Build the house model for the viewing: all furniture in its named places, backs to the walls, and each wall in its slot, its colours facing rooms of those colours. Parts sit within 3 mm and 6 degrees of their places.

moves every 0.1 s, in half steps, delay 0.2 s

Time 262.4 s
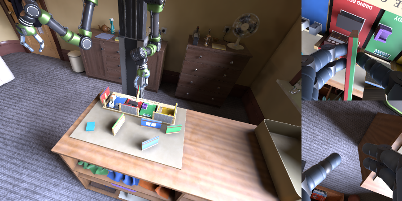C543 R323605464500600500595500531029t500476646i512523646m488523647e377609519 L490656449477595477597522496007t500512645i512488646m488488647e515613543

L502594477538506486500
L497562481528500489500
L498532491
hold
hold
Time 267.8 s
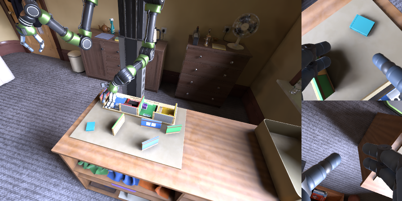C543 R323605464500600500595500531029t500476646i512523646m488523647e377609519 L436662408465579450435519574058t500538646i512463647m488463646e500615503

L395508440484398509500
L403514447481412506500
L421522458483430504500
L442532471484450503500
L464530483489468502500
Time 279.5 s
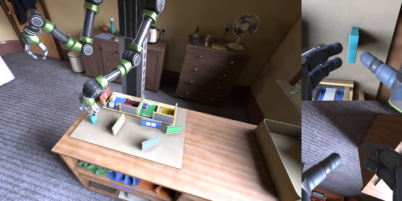C543 R323617464500600500595500531029t500476646i512523646m488523647e377622519 L415680402505600499404505527025t500521646i512479647m488479647e475610470

hold
L501502502
Lt500495500i500505500m500505500
hold
Lt500495500i500505500m500505500
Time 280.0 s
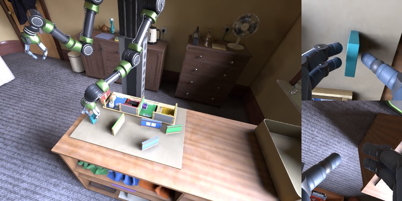C543 R323617464500600500595500531029t500476646i512523646m488523647e377621519 L415687402505600499404505526026t500522646i512479647m488479647e475609469

Lt500495500i500506500m500505500
Lt500495500i500505500m500505500
Lt500495500i500506500m500505500
Lt500499499i500501499m500501499
Lt500495498i500504498m500504498
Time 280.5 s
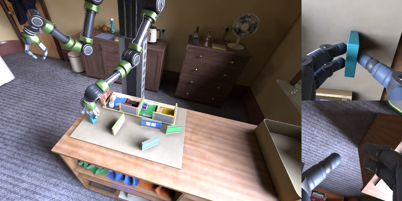C543 R323617464500600500595500531029t500476646i512523646m488523647e377621519 L415687402505600498404505526012t500515646i512486647m488485647e475609469

Lt500491496i500507497m500507497
Lt500489495i500509497m500508497
L501492502m500508497
L503482503
L503470503m500509497
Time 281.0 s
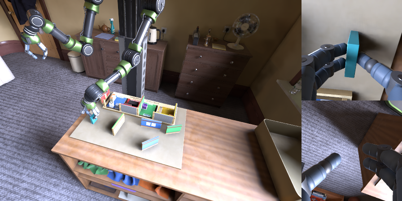C543 R323617464500600500595500531029t500476646i512523646m488523647e377621519 L415687402505600498404505526010t500513645i512487647m488487646e475609469

L503460500
L503462500
hold
hold
hold
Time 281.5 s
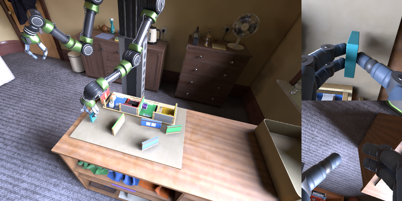C543 R323617464500600500595500531029t500476646i512523646m488523647e377621519 L415682402505600498404505526009t500513645i512487647m488487646e475610470

L501496502
hold
hold
R501490502e499490498 L503490503e499488496
R501474502e499476498 L503476503e499472496
R501456502e497458497 L503456503e499456496
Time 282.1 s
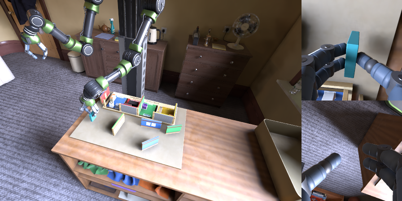C543 R323617464500600500595500531029t500476646i512523646m488523647e377621519 L415681402505600498404505526009t500513645i512487647m488487646e476610471

R503438503e496446493 L501440502e499446496
R504432502e495442491 L503432503e499442496
R504432502e496440493 L503432503e499440496
R504436502e499440496 L503436503e499440496
R503440503e499442498 L503440500e498438494
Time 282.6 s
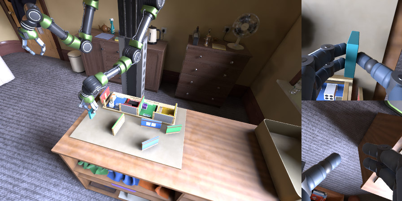C543 R323609464500600500595500531029t500476646i512523646m488523647e377614518 L415672402505600498404505526009t500513645i512487647m488487646e476603471

R501442502e499442498 L503442500e498438494
R501442502e499442498 L503442500e498438494
R501448502e503444503 L501448502e498438494
R504462502e505454506 L503462503e496446493
hold
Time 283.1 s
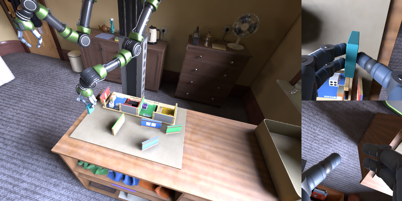C543 R323597464500600500595500531029t500476646i512523646m488523647e376602518 L415660402505600499404505526009t500513645i512487647m488487646e476592471

hold
hold
hold
R501496502
B500504500
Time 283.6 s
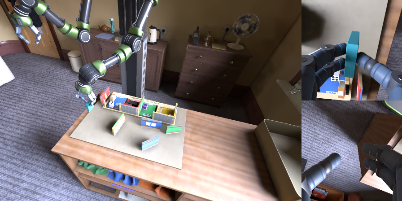C543 R323592464500600500595500531029t500476646i512523646m488523647e377596519 L415656402505600499404505526009t500513645i512487647m488487646e476585471

Lt500491497i500509496 B500513500
B499524500
B498534500
B498542501
B498551501
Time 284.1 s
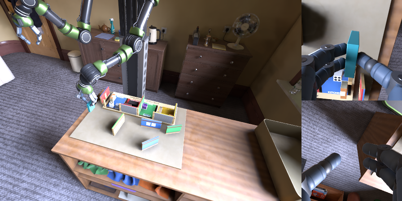C543 R326593463501600500595500531029t500476646i512523646m488523647e382596518 L419656401505600498404506526009t500514645i512488646m488487646e480586470

B498558500
B498563500
B497567500
B497570501
B497571500
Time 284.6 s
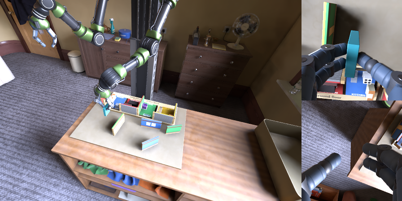C543 R354592456500600500595500532029t500476646i512523646m488523647e408596511 L446656394505600498404505526009t500514645i512488646m488487646e507586463

B498571500
B497569500
B497566501
B497561501
B498556500
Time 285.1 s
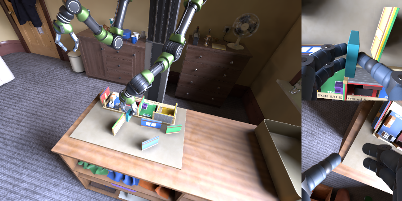C543 R390592447500600500595500532029t500476646i512523646m488523647e444596503 L482656386505600498404505526009t500514645i512488646m488487646e542585455

B498548500
B499539500
B499530501
B499521500
B499510500
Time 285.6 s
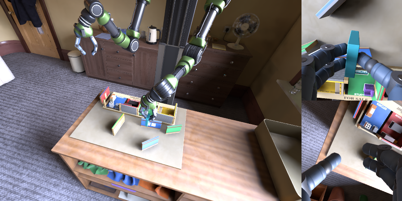C543 R417592441500600500595500532029t500476646i512523646m488523647e470596496 L510656379504600499403505526009t500514645i512488646m488487646e569585448

hold
hold
hold
hold
hold
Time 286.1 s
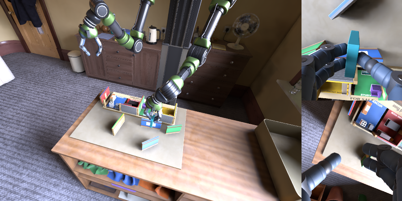C543 R422592439500600500595500532029t500476646i512523646m488523647e476596495 L515656378505600499403505526009t500514645i512488646m488487646e574585447

hold
hold
hold
hold
L497496518500516500500
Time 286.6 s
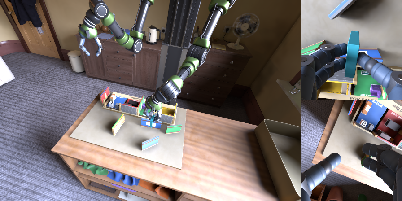C543 R422592439500600500595500532029t500476646i512523646m488523647e476596495 L514656378505600499403505526009t500514645i512488646m488487646e574585447

L496494538500534500500
L494496566499560498500
L490498589499578498500
L486502600497592500500
L487506601497600500500
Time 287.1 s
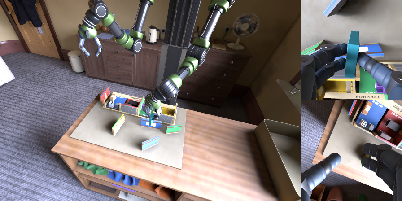C543 R421592440500600500595500532029t500476646i512523646m488523647e476596495 L513655383505600498408505540009t500514645i512488646m488487646e574587449

L489508591493604501500
L494510585490606504500
L496516593484606506500
L497528606481604509500
L494554612484598506500
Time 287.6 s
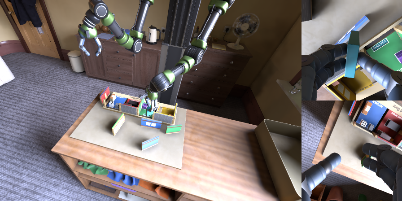C543 R421592440500600500595500532029t500476646i512523646m488523647e476596495 L511657401501600491454509588009t500514645i512488646m488487646e573591457

L492580600490588501500
L490604565500562494500
L489612530509534489500
L490592504512512487500
L493562495512502487500
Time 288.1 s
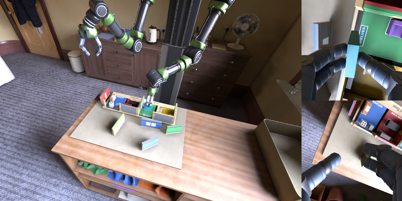C543 R422592440500600500595500532029t500476646i512523646m488523647e476596495 L509668420490598485516517597009t500514645i512488646m488487646e575596469

L499530496
hold
hold
hold
hold
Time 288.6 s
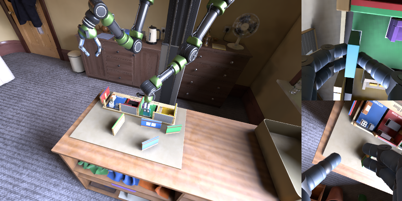C543 R421592439500600500595500532029t500476646i512523646m488523647e476596495 L507682420497600492522509597009t500514645i512488646m488487646e565588460

L501498502
L501500502
L504502502503500500500
L504502502504500499500
L504504502504500499500
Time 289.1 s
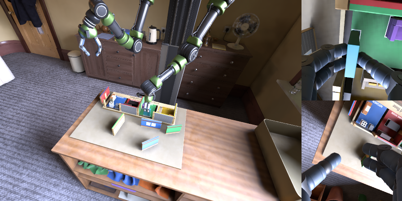C543 R421592440500600500595500532029t500476646i512523646m488523647e476596495 L507682421497600492522509597009t500514645i512488646m488487646e564588460

L504506502
L504508502503500500500
L503508500
L504508502
L504508502
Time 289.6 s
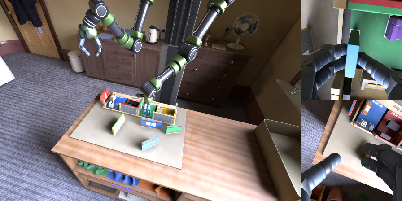C543 R421592440500600500595500532029t500476646i512523646m488523647e476596495 L508683421497600494522506597009t500514645i512488646m488487646e563586458

hold
hold
hold
hold
Lt500495498i500504498m500504498
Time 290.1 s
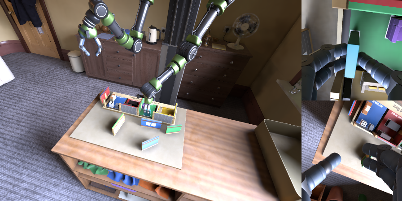C543 R421592440500600500595500532029t500476646i512523646m488523647e476596495 L508684421497600495522506597009t500514645i512488646m488487646e562585457

Lt500501500i500501500m500501500
Lt500502500i500499500m500498500
Lt500503500i500497500m500497500
L503498503t500503500i500496500m500496500
Lt500503500i500496500m500496500
Li500497500
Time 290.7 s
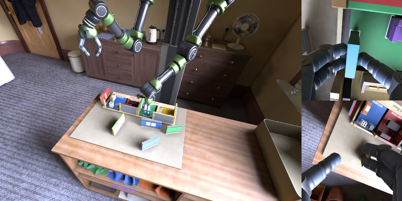C543 R421592440500600500595500532029t500476646i512523646m488523647e476596495 L508685421497600495522506597014t500517645i512486646m488485646e561585457

Lt500502500i500498500m500498500
L501494502497500503500
L504486502494500505500i500499500
L507468502489502512500
L510442502482506519500
L523424496476522524500t500501500i500498500m500499500
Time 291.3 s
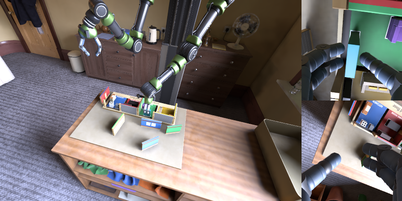C543 R421592440500600500595500532029t500476646i512523646m488523647e476596495 L507684421496600494522507597021t500520645i512482646m488481646e563586458

L544420483470548526500
L567432471466574522500i500499500m500499500
L582450457465592512500
L587468454469600501500
L584482453475602490500
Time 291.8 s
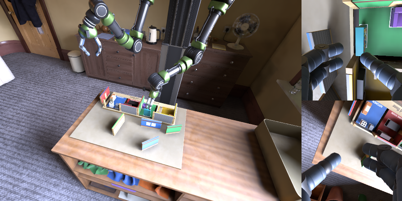C543 R422592440500600500595500532029t500476646i512523646m488523647e476596495 L512671418478596481539527588023t500521645i512480646m488481647e580598472

L577490457483604480500
L569494461493604471500
L561496463502604466500
L555496466513600463500
L553496467518598463500
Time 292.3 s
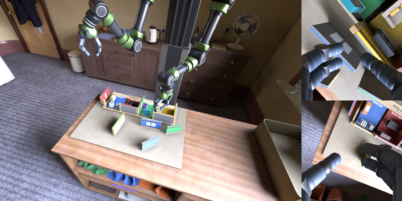C543 R422592440500600500595500532029t500476646i512523646m488523647e475596495 L528667409470594485587534537024t500521645i512480646m488480647e587600475

L551496467524598463500
L552496465524600466500
L558496466523602472500
L563496463518604479500
L575498458512606484500
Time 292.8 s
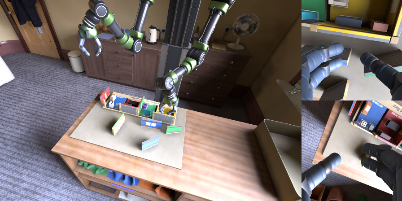C543 R421592439500600500595500532029t500476646i512523646m488523647e476596495 L538667402492599511596511473024t500521645i512480646m488480647e581597467

L583504455508606488500
L584514456505602490500
L576524460503590492500
L559536470502572493500
L538538480499550496500
